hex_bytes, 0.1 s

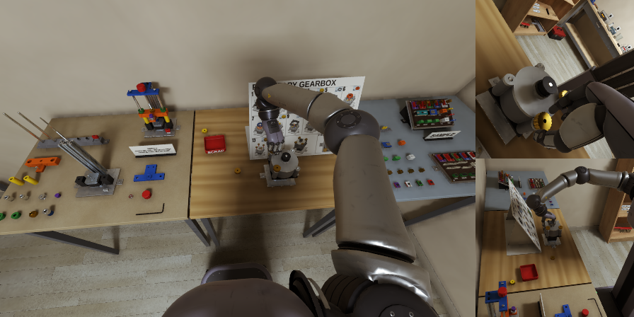R 124 535 398, 0 100 0, 29 0 -96, 17, tips 13 19 105, 13 60 105, 6 36 61, -8 33 54. Base. Camera 669, 0 83 55, 100 0 0

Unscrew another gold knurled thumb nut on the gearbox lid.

800800800801802AC9CAA800800800800800800800800800800800800800800800
